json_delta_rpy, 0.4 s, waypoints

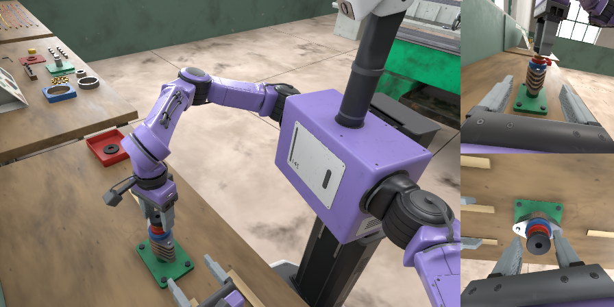R 524 -32 170, 0 0 -100, 54 -84 0, 54. L 487 101 119, 28 -96 0, -96 -28 0, 81. Base. Camera 566 435 718, -33 -71 -62, -92 39 4

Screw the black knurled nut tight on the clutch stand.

{"right": {"position": {"x": 0.5, "y": -0.3, "z": -0.1}, "rotation": {"roll": -0.2, "pitch": 0.0, "yaw": 5.2}, "grip": 0.00}, "left": {"position": {"x": 0.0, "y": 0.3, "z": 0.1}}, "base": {"forward": 0.1, "left": 0.0, "turn_left": 0.0}}
